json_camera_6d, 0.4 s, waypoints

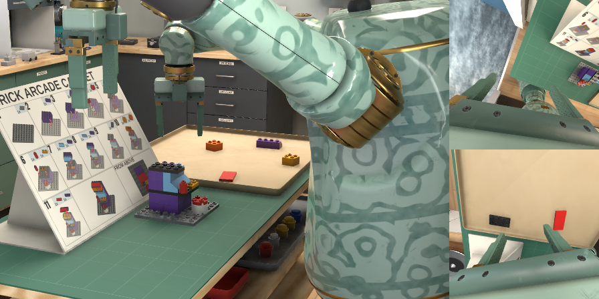R -102 -43 1718, 0 97 26, 100 -2 5, 78. L -185 -82 1077, -1 97 25, 20 -24 95, 110. Base. Camera 499, 1 -97 -25
{"right": {"position": [-0.102, -0.043, 1.718], "rotation": [-0.052, -0.257, 0.965, 0.999, -0.015, 0.049], "gripper": 0.078}, "left": {"position": [-0.185, -0.082, 1.077], "rotation": [-0.979, -0.062, 0.194, 0.203, -0.244, 0.948], "gripper": 0.110}, "base": [0.000, 0.000, 0.000]}

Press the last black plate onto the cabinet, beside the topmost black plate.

{"right": {"position": [-0.122, -0.034, 1.741], "rotation": [0.255, -0.249, 0.934, 0.967, 0.069, -0.246], "gripper": 0.078}, "left": {"position": [-0.186, -0.082, 1.077], "rotation": [-0.979, -0.062, 0.194, 0.203, -0.244, 0.948], "gripper": 0.110}, "base": [0.000, 0.000, 0.000]}
